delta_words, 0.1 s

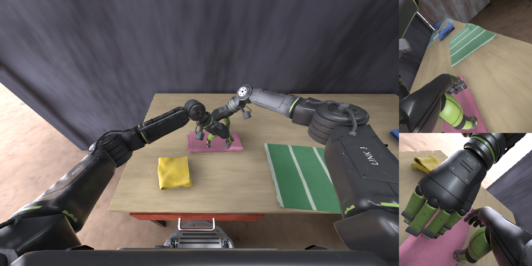R 94 504 465, 1 100 -1, -100 1 0, 71, tips 15 4 124, 21 89 125, 4 90 125, -13 90 121, -28 92 108. L 87 501 361, 0 100 -1, -100 0 1, 71, tips 15 -4 124, 21 -90 125, 4 -90 126, -13 -90 122, -28 -92 108. Base. Head 0 49. Camera 1359, 0 75 66, 100 0 0

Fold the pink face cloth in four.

R left 6 down 16 near 3 tipaway 0t500500500i500500500m500500500r500499500l500500500 L right 6 down 15 away 3 tipaway 0t500500500i500500500m500501500r500500500l500500500 B500500500
